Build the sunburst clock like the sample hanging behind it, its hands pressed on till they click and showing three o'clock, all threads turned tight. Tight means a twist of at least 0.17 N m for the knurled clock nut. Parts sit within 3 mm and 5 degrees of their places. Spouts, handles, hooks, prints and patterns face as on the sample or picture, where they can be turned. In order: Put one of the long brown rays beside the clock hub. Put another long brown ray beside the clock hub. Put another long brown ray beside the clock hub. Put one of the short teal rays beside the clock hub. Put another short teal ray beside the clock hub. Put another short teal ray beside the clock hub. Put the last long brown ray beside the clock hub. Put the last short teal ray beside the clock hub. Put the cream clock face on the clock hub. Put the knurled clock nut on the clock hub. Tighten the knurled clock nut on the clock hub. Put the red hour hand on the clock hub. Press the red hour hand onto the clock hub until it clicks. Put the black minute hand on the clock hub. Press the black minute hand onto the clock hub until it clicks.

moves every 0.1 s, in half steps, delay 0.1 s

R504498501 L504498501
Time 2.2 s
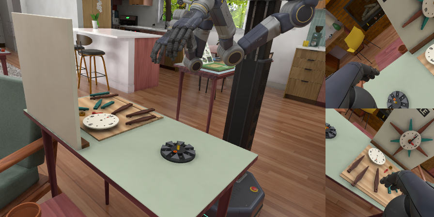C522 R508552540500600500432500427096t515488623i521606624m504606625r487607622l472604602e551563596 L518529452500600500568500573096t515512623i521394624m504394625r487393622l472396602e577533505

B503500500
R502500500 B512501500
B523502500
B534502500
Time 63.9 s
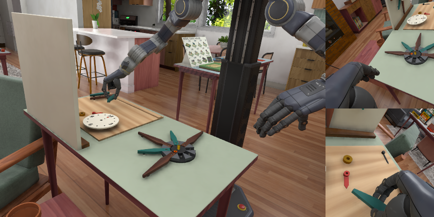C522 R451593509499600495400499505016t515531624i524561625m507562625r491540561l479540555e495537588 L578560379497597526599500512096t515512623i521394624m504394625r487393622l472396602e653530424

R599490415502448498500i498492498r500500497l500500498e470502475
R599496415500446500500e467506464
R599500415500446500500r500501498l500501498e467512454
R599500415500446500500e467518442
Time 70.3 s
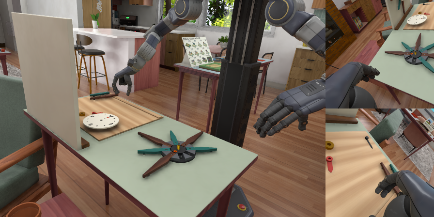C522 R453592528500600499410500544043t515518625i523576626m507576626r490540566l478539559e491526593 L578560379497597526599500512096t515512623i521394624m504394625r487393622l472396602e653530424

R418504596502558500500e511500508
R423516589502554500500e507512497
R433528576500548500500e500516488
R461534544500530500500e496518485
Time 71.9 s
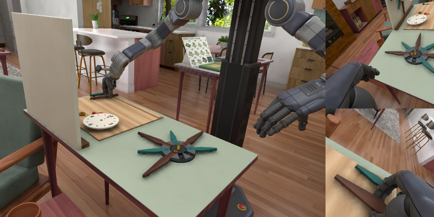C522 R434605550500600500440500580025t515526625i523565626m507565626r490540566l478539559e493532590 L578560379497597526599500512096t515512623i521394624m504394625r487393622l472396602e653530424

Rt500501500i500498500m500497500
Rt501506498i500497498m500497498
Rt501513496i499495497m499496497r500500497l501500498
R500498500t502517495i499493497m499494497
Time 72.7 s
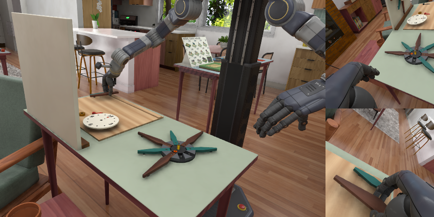C522 R436599547500600500437500578021t515527624i524564625m506564625r490540561l479540556e492529592 L578560379497597526599500512096t515512623i521394624m504394625r487393622l472396602e653531424

R558452428500468500500e486490496
R571474408500462500500r500500497l500501498e479504480
R577490401500462500500e471514465
R579498399500462500500r500501498l500501498e467522454
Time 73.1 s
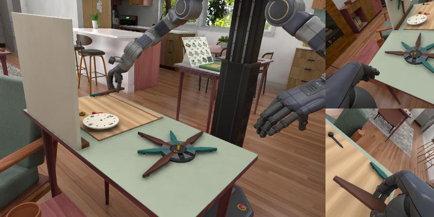C522 R448591531500600500421500561021t515527624i524564625m506564625r491540559l479540554e490529591 L578560379497597526599500512096t515512623i521394624m504394625r487393622l472396602e653530424

R579500401500462500500e466526444
R579500401500462500500e468530434
R579500401500462500500t502514497r499501499l500501498e472532425
R579500401500462500500e475534415
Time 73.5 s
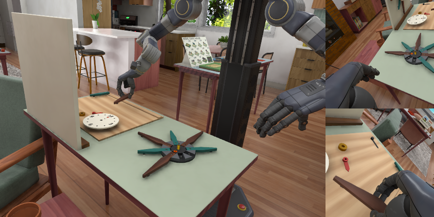C522 R468591506499600501405499532021t515527624i524564625m506564625r490541557l478541552e481536574 L578560379497597526599500512096t515512623i521394624m504394625r487393622l472396602e653530424

R577500401498462498500e482534410
R577500401498462498500r500501499e489532407
R576500403498462500500e497530402
R578500403500462500500e506526400
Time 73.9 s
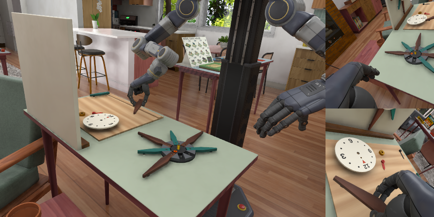C522 R485591483500600500400500503021t515527624i524564625m506564625r490542556l478542551e478543552 L578560379497597526599500512096t515512623i521394624m504394625r487393622l472396602e653531424

R579498401500462500500e512522401
R579498401498462500500e516514401
R577500401498462500500e515506403
R577500401498460500500e517498404
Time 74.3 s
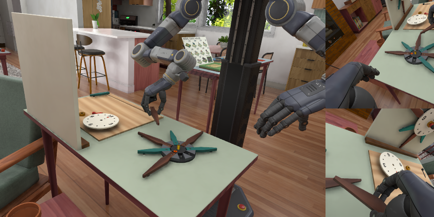C522 R502592461500600501403500474021t515527624i524564625m506564625r490542556l478542551e482547529 L578560379497597526599500512096t515512623i521394624m504394625r487393622l472396602e653530424

R577498401498460500500e521490404
R577498401496462499500e525482407
R577498401496462497500e527476409
R575498399498462498500e532472412
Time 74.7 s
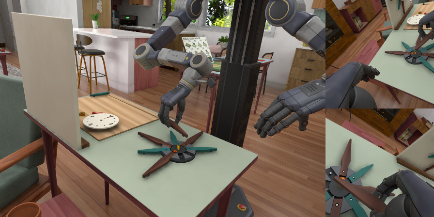C522 R520592438500600501415500447021t515527624i524564625m506564625r490542556l478542551e487543508 L578560379497597526599500512096t515512623i521394624m504394625r487393622l472396602e653531424

R575502399498462500500e538470417
R574510403498462500500e542470426
R564526415496464497500e543478444
R550542431496468497500e539486462
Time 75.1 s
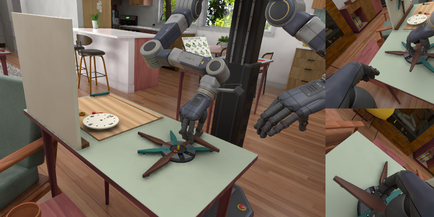C522 R536595417500600501434501425021t515527624i524564625m506564625r490542556l478542551e497538492 L578560379497597526599500512096t515512623i521394624m504394625r487393622l472396602e653530424

R527544460498478500500
R506534487
R496518499496498499500
R496504501
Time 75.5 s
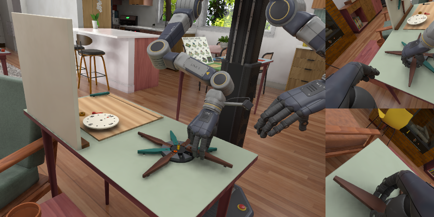C522 R540603412499600501442501419021t515527624i524564625m506564625r490542556l478542551e501538489 L578560379497597526599500512096t515512623i521394624m504394625r487393622l472396602e653530424

hold
hold
R497506504482502509500
R497512506467502519500
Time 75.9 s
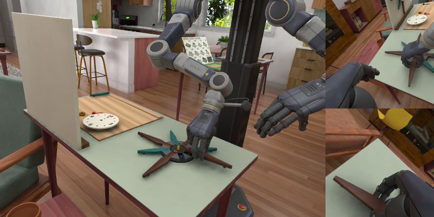C522 R539604411496600495441494419021t515527624i524564625m506564625r490542556l478542551e501539491 L578560379497597526599500512096t515512623i521394624m504394625r487393622l472396602e653530424

R503510509475500514500
R503504507
R500504502504502499500
R498506500511502494500
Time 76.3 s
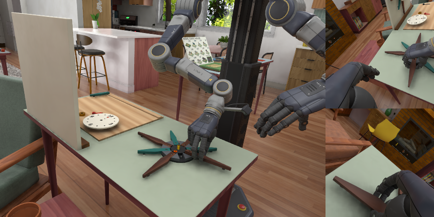C522 R539606412491599486441483421021t515527624i524564625m506564625r490542556l478542551e502541492 L578560379497597526599500512096t515512623i521394624m504394625r487393622l472396602e653530424

R496506497518500487500
R494506497521500483500e494486489
R496504499514500490500
hold
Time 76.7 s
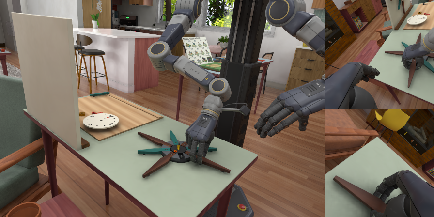C522 R539607412500600499440499420021t515527624i524564625m506563625r490542556l478542551e502539490 L578560379497597526599500512096t515512623i521394624m504394625r487393622l472396602e653531424

hold
Rt501511497i499494498m500495498
R500496502t500504499i500498499m500498499
R500494502t500499500i500501500m500501500
R500492502t500498500i500502500m500502500
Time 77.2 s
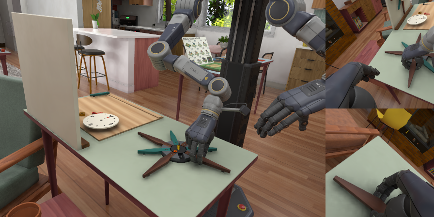C522 R539607411500600499440499420023t515526624i524564625m506564625r490542556l478542551e502539490 L578560379497597526599500512096t515512623i521394624m504394625r487393622l472396602e653531424

R500482502t500497500i500503500m500503500
R497466506t500496500i500504500m500504500
R484444524500510500500t500496500i500507500m500507500r500500503l500498504
R466432545500522500500r500499504l500499503
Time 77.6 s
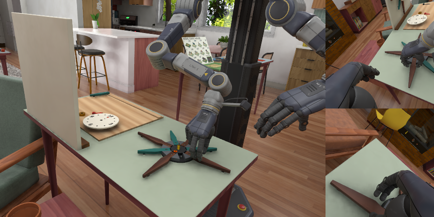C522 R538600413500600499438499422032t515522624i524569625m506569625r490542557l478541551e499538491 L578560379497597526599500512096t515512623i521394624m504394625r487393622l472396602e653531424

R444446570500530500500r500498507l501498506e455506539
R429468590500534500500r500500504l501499503e450516559
R421486599500534500500r500500504l500500502e453524576
R419496602502534500500r500500502l500500502e460524583
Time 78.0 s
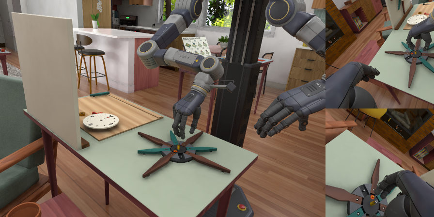C522 R523591431500600498421499439037t515521624i524573625m506573625r490541563l479539556e488542504 L578560379497597526599500512096t515512623i521394624m504394625r487393622l472396602e653531424

R419500602502536500500r500500502l500499502e466522588
R421500601502536500500r500500502l501499503e471518591
R421500601502534500500e475514595
R419502600502534500500r500499501e478506598
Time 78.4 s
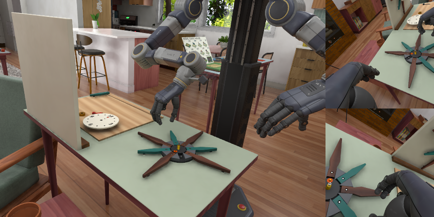C522 R508591450500600498409499459037t515520624i524573625m506573625r490541565l479539559e483545520 L578560379497597526599500512096t515512623i521394624m504394625r487393622l472396602e653531424

R419502602502536500500e480498598
R421500603502536500500e484490599
R419500602502536500500e488484597
R419500600502536500500e490478598
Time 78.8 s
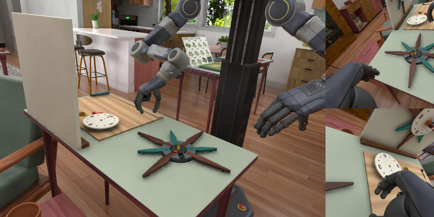C522 R488591475500600499401500488037t515520624i524573625m506573625r490540566l479539560e478544548 L578560379497597526599500512096t515512623i521394624m504394625r487393622l472396602e653530424

R421500601502534500500e497472597
R421500601502534500500e503468594
R421500601502534500500e512466591
R421500599502534500500e519468584
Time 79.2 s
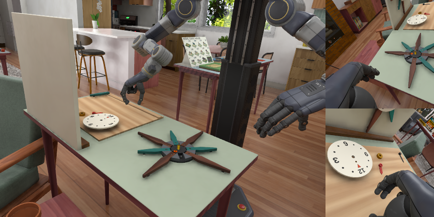C522 R470591497500600500401500514037t515520624i524573625m506573625r490540566l479539560e479537569 L578560379497597526599500512096t515512623i521394624m504394625r487393622l472396602e653531424

R421500599500534500500e524468577
R421500599500536500500e527468569
R421500599500536500500e529472559
R421498599502534500500e527476549
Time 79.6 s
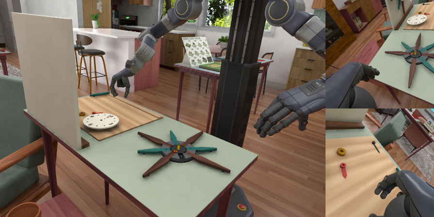C522 R452591519500600499408500540037t515520624i524573625m506573625r490540566l479539560e485530586 L578560379497597526599500512096t515512623i521394624m504394625r487393622l472396602e653530424

R421498599502534500500e524480540
R422500597500534500500e522482530
R422502597500534502500e517486523
R424506595500534502500e508490513
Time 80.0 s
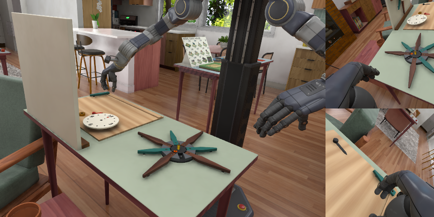C522 R435592540500600500422500563037t515520624i524573625m506573625r490540566l479539560e490526593 L578560379497597526599500512096t515512623i521394624m504394625r487393622l472396602e653530424

R429516588500532500500e502498502
R439526575500528500500e497504493
R466534545502516500500e496510489
R490532515502506502500e498514489
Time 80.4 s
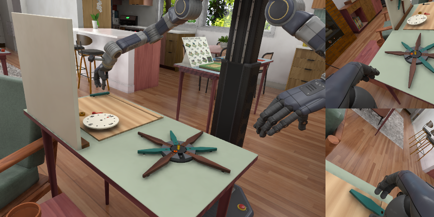C522 R422597556501600500436501577037t515520624i524573625m506573625r490540566l479539560e490526592 L578560379497597526599500512096t515512623i521394624m504394625r487393622l472396602e653530424

R500520502
hold
R504498501500500500500
hold
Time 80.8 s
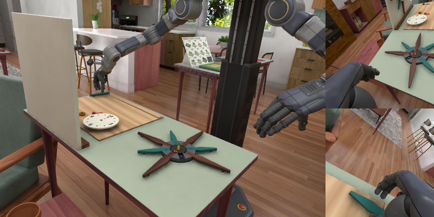C522 R422600556500600500437500577037t515520624i524573625m506573625r490540566l479539560e490527592 L578560379497597526599500512096t515512623i521394624m504394625r487393622l472396602e653531424

R500502500t500504500i500496500m500496500
R500512500t500505500m500495500
R502522498500502500500t500505500i500496500m500495500
R502524498t500504500i500496500m500495500
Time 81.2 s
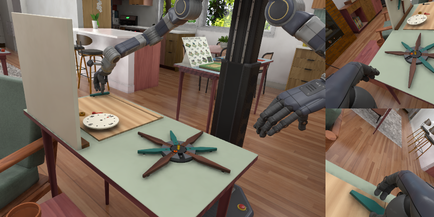C522 R422602556500600500437500578029t515525624i524569625m506568625r490540566l479539560e490529591 L578560379497597526599500512096t515512623i521394624m504394625r487393622l472396602e653531424

R502520500t500504500i500496500m500495500
R502512500t500504500i500496500m500495500
Rt500504500i500495500m500495500
Rt500504500i500495500m500495500
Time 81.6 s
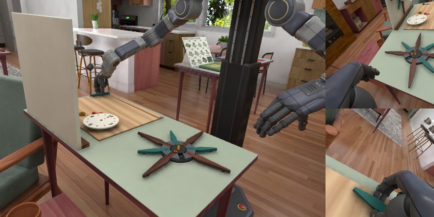C522 R422605556500600500437500578019t515529625i524564625m506563626r490540566l479539560e490530590 L578560379497597526599500512096t515512623i521394624m504394625r487393622l472396602e653531424

Rt500499500i500495500m500500499
Rt500503499i499499500m500498499
Rt501509497i499498499m500496498r500500499l500501499
R502496502t502515496i499496498m500494498r500500497l500500497
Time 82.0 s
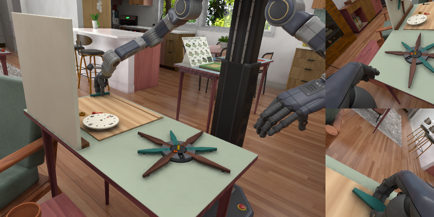C522 R422605556500600500437500578017t515529624i524562626m506561625r490540566l479539559e490530590 L578560379497597526599500512096t515512623i521394624m504394625r487393622l472396602e653531424

R502482502t501516496i499494498m500493498l501500497
R503466496t501514496i499493498m500493497r500500497l501500497e494482509
R513448472500494500500r500500497l501501497
R527438446500486500500m499492497r500500497
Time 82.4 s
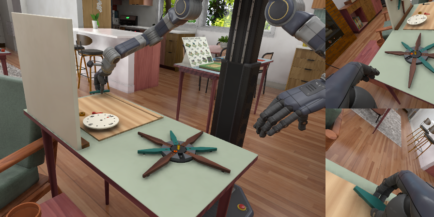C522 R423598553500600500436500577016t515531624i524562625m507561625r490540562l479539556e489527591 L578560379497597526599500512096t515512623i521394624m504394625r487393622l472396602e653530424

R540452417500482500500r500500497l500500498e480494487
R549472396500480500500r500500497l500500498e469506467
R553488387500480498500e463516452
R553498385498480498500e463522441
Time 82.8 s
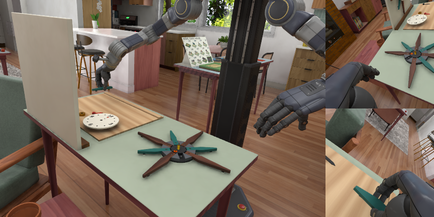C522 R431591535500600501427500568016t515531624i524562625m506561625r491540559l479540553e485527588 L578560379497597526599500512096t515512623i521394624m504394625r487393622l472396602e653530424

R553500387498480500500r499501498l500501499e464524433
R554500387500480500500e463524425
R554500387500480500500e467522416
R554500387498480500500t500513496r500502499l500501499e472520410
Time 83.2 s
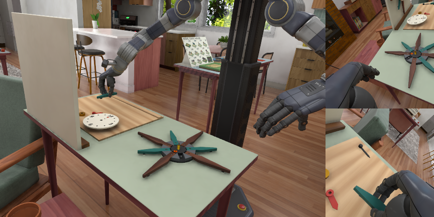C522 R445591506500600501416500554016t515531624i524562625m506561625r490541557l479541552e475533568 L578560379497597526599500512096t515512623i521394624m504394625r487393622l472396602e653531424

R554500389498480500500e476516407
R558500390500480500500e483516402
R562498392500480500500e490512399
R566500393498480500500e496508398
